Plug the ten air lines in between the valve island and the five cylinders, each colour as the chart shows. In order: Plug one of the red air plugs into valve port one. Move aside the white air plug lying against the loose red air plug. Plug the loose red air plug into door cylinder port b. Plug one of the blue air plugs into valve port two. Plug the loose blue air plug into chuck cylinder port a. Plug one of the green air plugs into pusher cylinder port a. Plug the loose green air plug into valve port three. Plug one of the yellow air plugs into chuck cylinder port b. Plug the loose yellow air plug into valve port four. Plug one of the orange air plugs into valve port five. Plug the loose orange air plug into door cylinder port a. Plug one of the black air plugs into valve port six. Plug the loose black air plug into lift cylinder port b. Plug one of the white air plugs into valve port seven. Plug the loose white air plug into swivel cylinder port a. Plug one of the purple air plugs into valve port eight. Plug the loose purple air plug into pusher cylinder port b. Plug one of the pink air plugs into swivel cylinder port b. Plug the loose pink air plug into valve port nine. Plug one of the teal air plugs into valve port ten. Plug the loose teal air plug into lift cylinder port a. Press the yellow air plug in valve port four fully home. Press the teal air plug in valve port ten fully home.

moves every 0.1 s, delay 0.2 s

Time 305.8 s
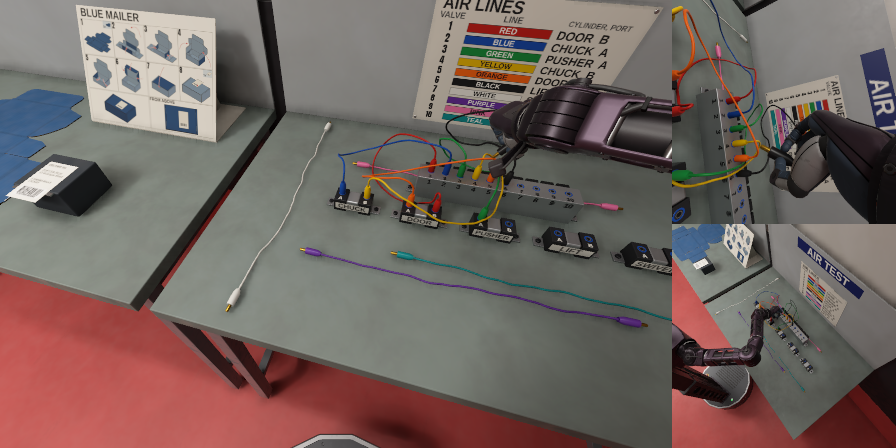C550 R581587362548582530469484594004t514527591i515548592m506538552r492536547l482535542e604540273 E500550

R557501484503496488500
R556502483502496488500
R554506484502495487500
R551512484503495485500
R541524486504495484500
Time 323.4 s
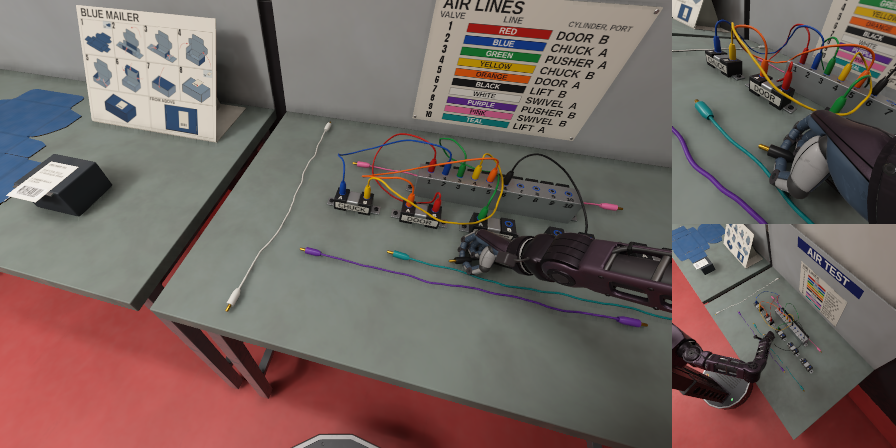C550 R563637336456590500500500600003t515526590i516547592m506536556r492534551l483533546e610561265 E500550

Rt501511495i502488493m500500498r500500498
Rt501513494i502487492m500501498r500501498l500501499
R499499500t502514494i503486492
R499495500t501510496i501490494l500501499
R499487500501500499500t501508497i501491495r500501499
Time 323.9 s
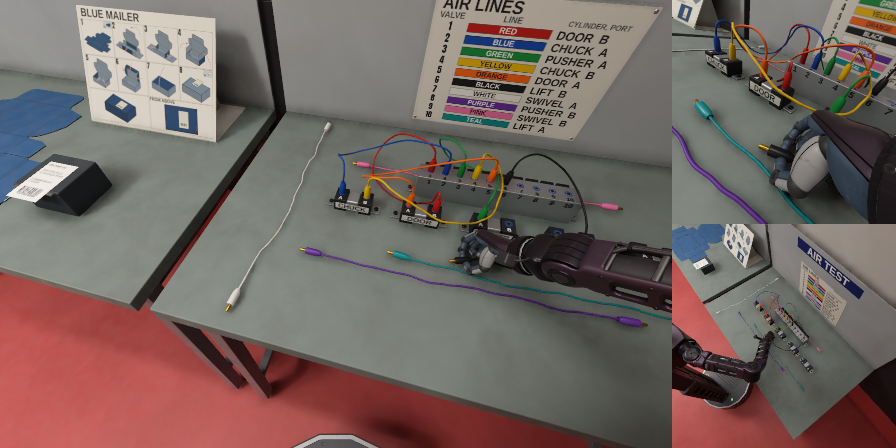C550 R563637336456590500500500600003t514526590i517547592m506537553r492534548l482534544e610561265 E500550

R500469499502498494500t501507498i501492496l500501499
R501453500504497488500
R500442500505495484500t502508497r500501499
R500440500505495482500t502510496i501490494
R501439500505494481500t502511495i501489493
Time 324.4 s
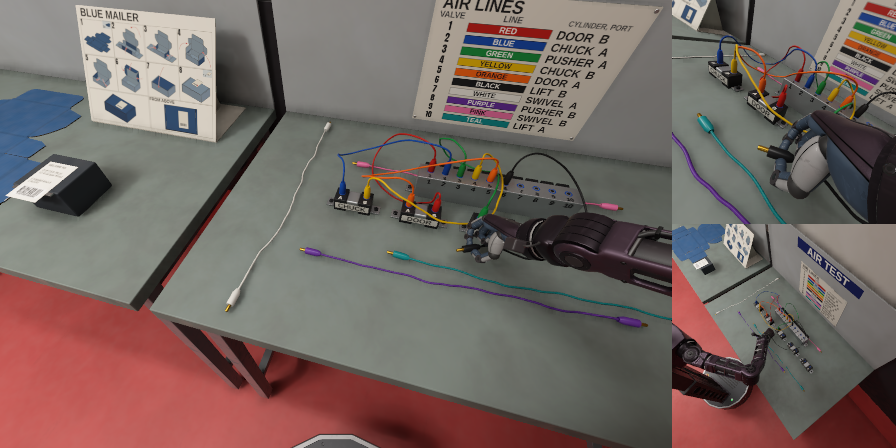C550 R564621337469595503497496600004t514526591i517547592m506538553r492536547l482535543e612555259 E500550

R503442501505494481500t502513494i503487492
R508448502506494481500t502514493i503486491
R514455503506494481500t502515492i503485490e500488496
R522466505506494480500e501489494
R528477507506494480500t501513494i502487492
